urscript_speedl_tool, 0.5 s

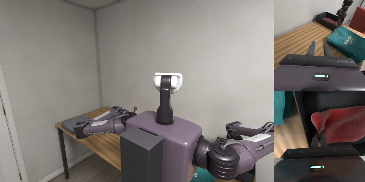R 624 711 810, 7 99 9, 63 -11 77, 7. L 82 536 1036, 91 42 2, 2 0 -100, 29. Base. Camera 779, 0 24 97, 100 0 0

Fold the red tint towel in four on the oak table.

speedl(in_tool([0.001, -0.014, -0.019, 0.15, -0.01, 0.00]), a=5) # right
rq_move(246) # right
speedl(in_tool([0.000, 0.000, 0.000, 0.00, 0.00, 0.00]), a=5) # left
rq_move(188) # left
set_base([0.000, 0.000, 0.000])
